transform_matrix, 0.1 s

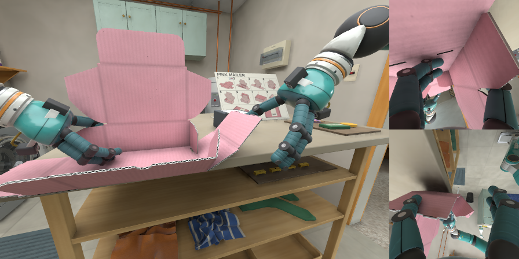R 434 -207 63, 18 61 -77, -98 4 -20, 126, tips 0 -73 145, 12 72 147, -12 72 147. L 537 100 33, 39 -71 -58, 91 19 38, 48, tips 0 36 146, 12 -27 144, -12 -30 146. Base. Head -13 15. Camera 191 -21 149, 95 -21 -25, -22 -98 0
right matrix: 0.096 -0.978 0.185 0.434 -0.792 0.037 0.609 -0.207 -0.603 -0.205 -0.771 0.063; gripper: 0.126; thumb: 0.000 -0.073 0.145; index: 0.012 0.072 0.147; middle: -0.012 0.072 0.147
left matrix: 0.160 0.906 0.391 0.537 0.678 0.187 -0.711 0.100 -0.718 0.379 -0.584 0.033; gripper: 0.048; thumb: 0.000 0.036 0.146; index: 0.012 -0.027 0.144; middle: -0.012 -0.030 0.146
base: 0.000 0.000 0.000
head: -0.219 0.253

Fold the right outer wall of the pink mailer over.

right matrix: 0.108 -0.959 0.261 0.438 -0.840 0.052 0.540 -0.171 -0.531 -0.278 -0.800 0.079; thumb: 0.000 -0.073 0.146; middle: -0.012 0.072 0.146
left matrix: 0.173 0.896 0.410 0.541 0.697 0.182 -0.693 0.105 -0.696 0.406 -0.593 0.016; gripper: 0.041; thumb: 0.000 0.028 0.145; index: 0.012 -0.029 0.146; middle: -0.012 -0.027 0.146
